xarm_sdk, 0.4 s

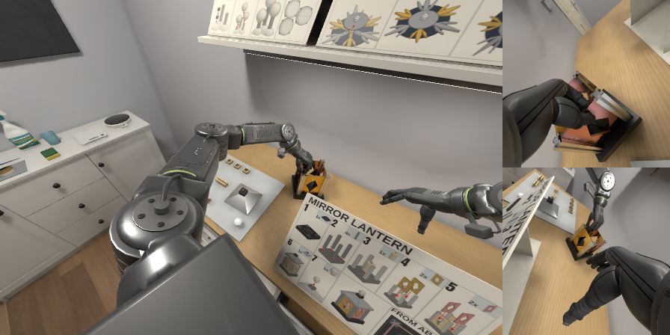R 579 0 241, 0 0 -100, 20 98 0, 81, tips 13 -10 103, 18 89 104, 3 90 105, -11 90 102, -24 88 86. L 600 335 134, 5 -3 -100, -57 82 -5, 0, tips 13 -35 105, 18 -48 106, 4 -46 105, -11 -43 102, -23 -43 91. Base. Head 52 44. Camera 107 66 654, 45 57 -69, 78 -62 0
right.set_servo_cartesian([579.1, 0.2, 241.4, -179.8, -0.1, 168.3])
right.set_gripper_position(850)
right.move_thumb(12.6, -10.4, 103.3)
right.move_index(17.7, 89.0, 104.3)
right.move_middle(3.3, 89.6, 105.3)
right.move_ring(-10.5, 89.9, 102.2)
right.move_little(-23.6, 87.9, 85.7)
left.set_servo_cartesian([600.5, 335.1, 134.1, -177.0, 1.3, -145.0])
left.set_gripper_position(0)
left.move_thumb(13.1, -35.1, 104.7)
left.move_index(18.2, -47.6, 105.6)
left.move_middle(3.9, -45.8, 105.4)
left.move_ring(-11.0, -42.6, 102.2)
left.move_little(-22.8, -42.7, 91.1)
base.move(0.0, 0.0, 0.0)
head.move(51.6, 43.6)

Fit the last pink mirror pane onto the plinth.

right.set_servo_cartesian([579.2, 0.2, 241.2, -179.8, -0.1, 168.3])
right.move_thumb(12.5, -10.3, 103.3)
left.set_servo_cartesian([600.8, 335.7, 139.8, -177.1, 1.4, -145.0])
left.move_thumb(13.0, -33.8, 104.8)
left.move_index(18.1, -48.6, 105.6)
left.move_middle(3.9, -46.8, 105.3)
left.move_ring(-10.9, -43.7, 102.2)
left.move_little(-23.1, -43.0, 91.3)
base.move(-0.1, 0.0, 0.0)
